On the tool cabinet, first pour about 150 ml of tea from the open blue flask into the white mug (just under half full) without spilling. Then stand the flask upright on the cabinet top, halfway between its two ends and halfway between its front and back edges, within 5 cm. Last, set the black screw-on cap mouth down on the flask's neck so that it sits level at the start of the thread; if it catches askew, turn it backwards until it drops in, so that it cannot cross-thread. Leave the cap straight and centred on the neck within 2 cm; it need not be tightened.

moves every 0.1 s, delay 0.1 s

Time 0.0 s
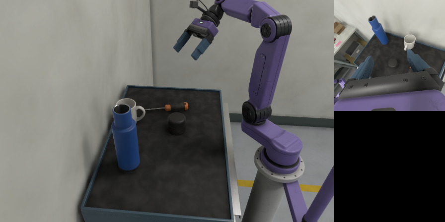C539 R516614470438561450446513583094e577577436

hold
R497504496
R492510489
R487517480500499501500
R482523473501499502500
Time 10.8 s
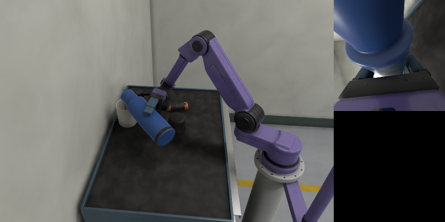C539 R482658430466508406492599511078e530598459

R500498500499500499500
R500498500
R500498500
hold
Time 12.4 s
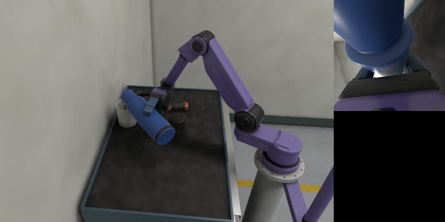C539 R482658430466506406493599509078e530598459

hold
R500505500503500503500
R500511500507500506500
R500516501510500508500
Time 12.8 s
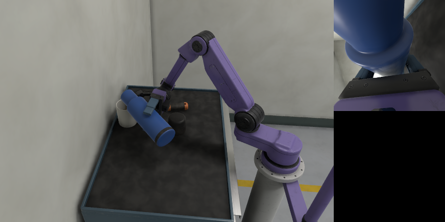C539 R482660430465509407490599513078e530598459

R500517502513500509500
R501506503514500511500
R503492503514499511500
R505489502514498511500
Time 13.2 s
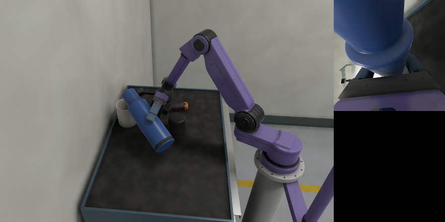C539 R482664431463523410475591533078e531597458

R506492502514498511500
R505494502514498511500
R505494502513498512500
R506494502513498512500
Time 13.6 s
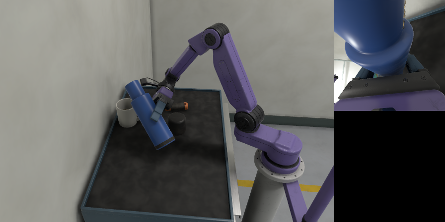C539 R485661432461537416459575552078e539589452

R506494502513498512500
R505494502513498512500
R506494502513498512500
R506494502513498512500
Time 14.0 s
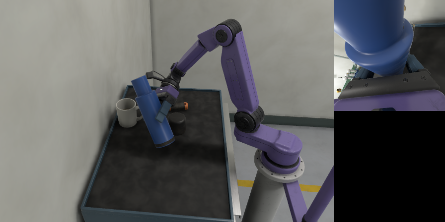C539 R487659432455546423446554564078e546584446

R506494503513498512500
R507496503513497512500
R507499502513498512500
R506502502513498512500
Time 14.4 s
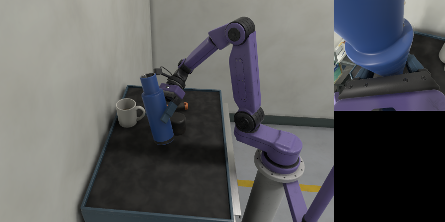C539 R490658433449553432435528571078e554580440

R504506502513498512500
R503511502510498510500
R502514502507498507500
R501514501504499503500
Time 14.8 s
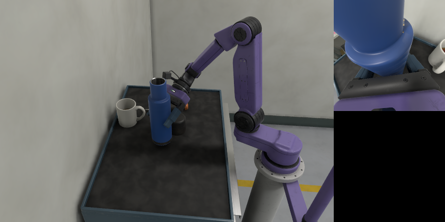C539 R491662434441555441431504572078e557579437

R501512500501500501500
R501507500
hold
hold
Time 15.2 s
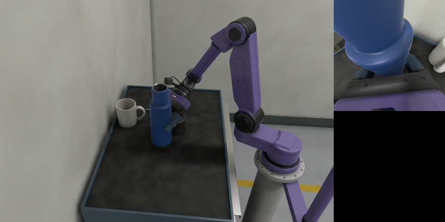C539 R492666434440555442431500572078e554580440

hold
hold
hold
hold
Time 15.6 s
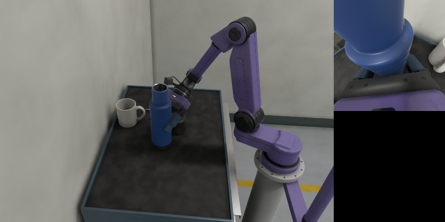C539 R492666434440555442431500572078e554580440

hold
hold
hold
hold
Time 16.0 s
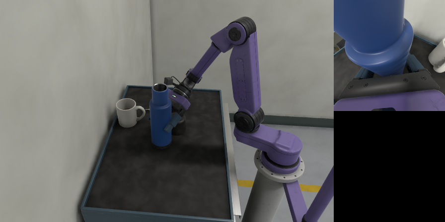C539 R492666434440555442431500572078e554580440

R500499500500500500516
R500500500
hold
R500501500
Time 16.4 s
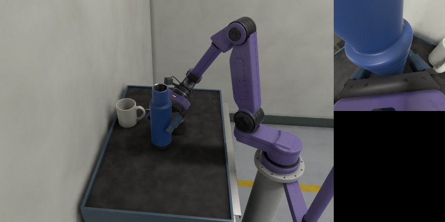C539 R492666434440555442431500572094e554580440

hold
hold
R501500501
R507499506
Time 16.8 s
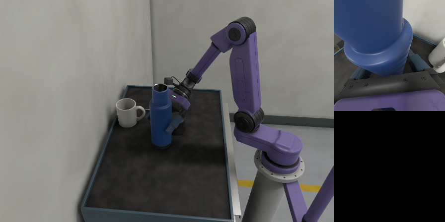C539 R492666434440555442431500572094e554580440

R513498513
R519497520
R523496523501501499500
R523496524503505496500
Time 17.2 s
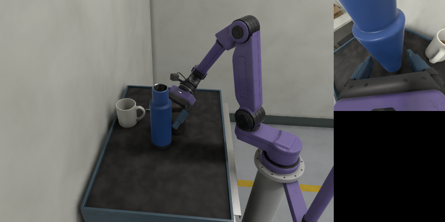C539 R498665441440555442431500572094e557580442

R521498524505509494500e525495491
R519499523507511492500
R518498522506511492500
R516498520505509494500
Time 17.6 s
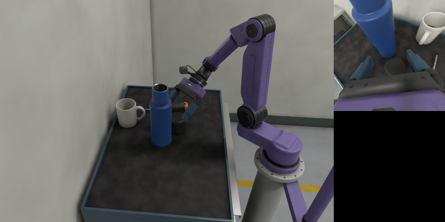C539 R508664451439565455441500581094e567578439

R513499516504506495500
R507500509502503497500
R502500503
hold
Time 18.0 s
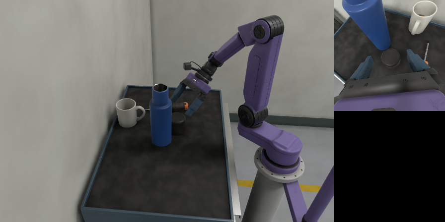C539 R512664457440571463448500585094e572577435

hold
R496515497
R492531494
R490538492
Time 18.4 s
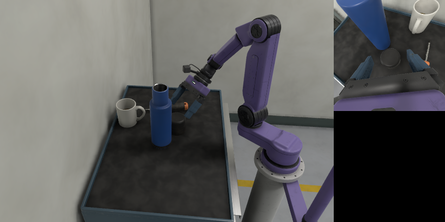C539 R511668456440571463448500585094e570578437

R490538493
R491531495
R494522497
R497511498
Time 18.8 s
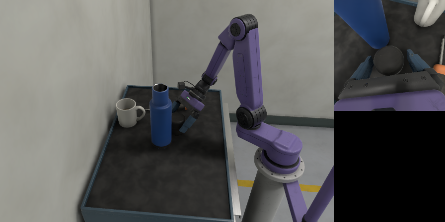C539 R507683453440571463448500585094e558581449

hold
hold
R500500500500500500460
R500500500500500500460
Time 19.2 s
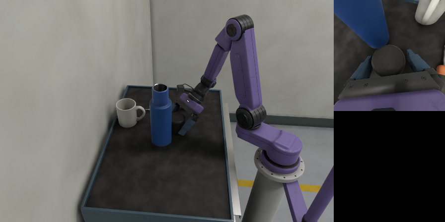C539 R506685453440571463448500585094e556583452

R500500500500500500460
hold
R500500500500500500490
R500500500500500500490
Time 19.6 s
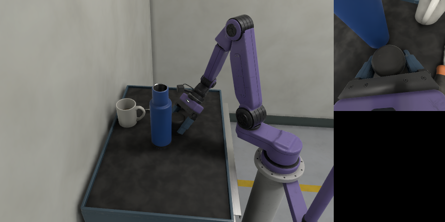C539 R506685453440571463448500585077e556583452

R500500500500500500490
hold
hold
hold
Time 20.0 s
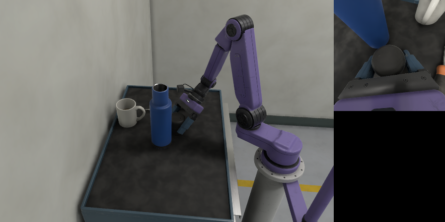C539 R506685453440571463448500585077e556583452

hold
R500488501500500500506
R501475501
R502464502500502500500
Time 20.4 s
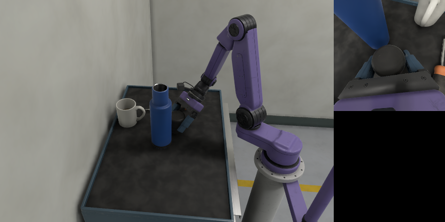C539 R506681453440571463448500585077e557582450

R502455503500504500500
R501450504500506500500
R500449504499509500500
R499449502499510501500
